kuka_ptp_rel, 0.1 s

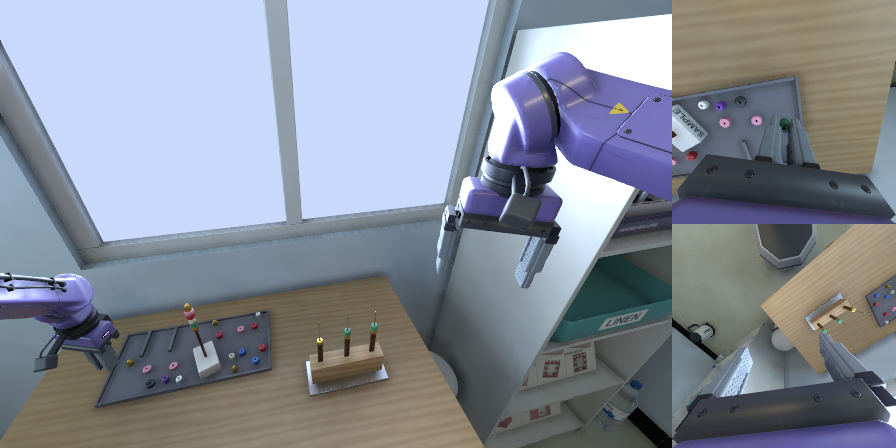R joints 140 24 69 80 90 125 -172, 478 -100 449, 0 0 -100, 0 100 0, 94. L joints 148 50 -29 82 -12 -54 -14, 391 639 88, 0 0 -100, -12 99 0, 14. Torso joints 719. Base. Camera 137 23 699, 83 21 -51, 24 -97 0

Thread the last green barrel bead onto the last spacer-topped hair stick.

R: PTP_REL {A1 0.03, A2 -0.03, A3 0.03, A4 0.03, A5 0.01, A6 0.01, A7 0.06}
L: PTP_REL {A1 1.05, A2 -2.98, A3 0.48, A4 3.23, A5 0.59, A6 0.62, A7 1.91}
L: GRIP(0.0)
